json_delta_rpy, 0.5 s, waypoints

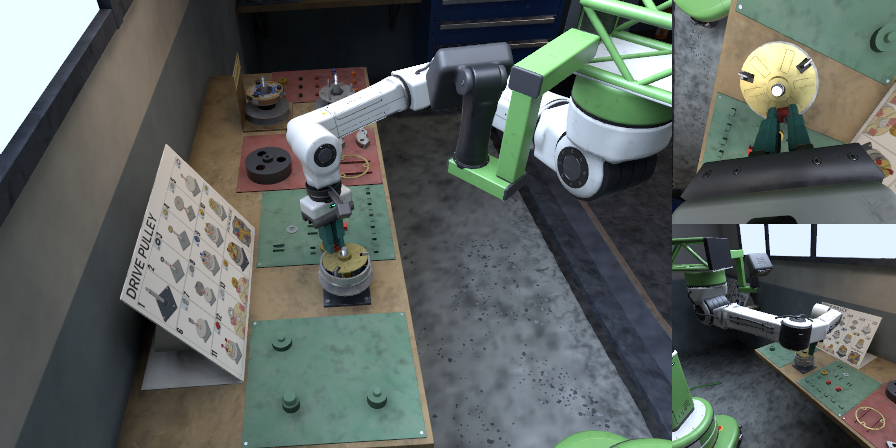R 718 218 104, -15 2 -99, 14 99 0, 15. Base. Camera 109 757 914, 54 -49 -68, -70 -72 -4

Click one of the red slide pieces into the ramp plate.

{"arm": {"position": {"x": -0.6, "y": -1.4, "z": 0.2}, "rotation": {"roll": -0.4, "pitch": -3.5, "yaw": -1.6}, "grip": 0.09}}
